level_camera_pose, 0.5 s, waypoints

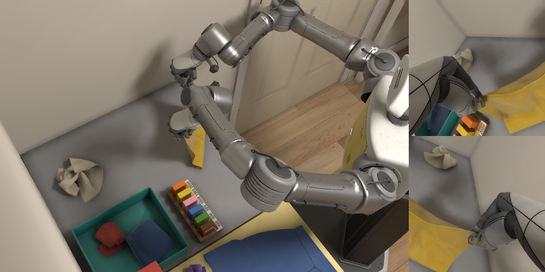R 12 1310 1007, 12 99 0, -99 12 0, 0, tips 17 42 135, 18 56 136, 7 48 68, -11 46 60. L 13 1309 806, 12 99 0, 99 -12 0, 0, tips 17 -43 134, 18 -59 135, 7 -49 68, -11 -47 60. Base. Camera 1504, 5 85 52, 100 -6 0
R503827502512599500401512500000t500500500i500500500m500500500r500500500 L503827451512599500599488500000t500500500i500500500m500500500r500500500 B500500500

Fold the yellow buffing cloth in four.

R493835502512599500401512500000t502520492i503481492 L493835451512599500599488500000t502484494i502514495m500501500
